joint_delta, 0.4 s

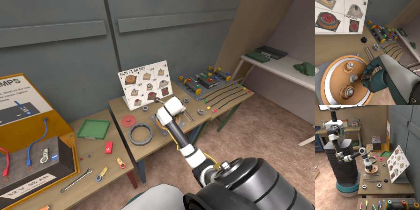R joints 9 20 109 -12 -95 58, 436 -410 54, 0 0 -100, 51 -86 0, 14, tips 14 30 124, 23 57 125, 7 61 125, -10 43 56, -22 41 51. Torso joints 292. Base. Camera 99 -48 648, 57 -39 -72, -53 -85 4

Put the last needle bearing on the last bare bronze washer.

R500500500500500500517t500489500i500512500m500512500r500499502l500499501 B500500500
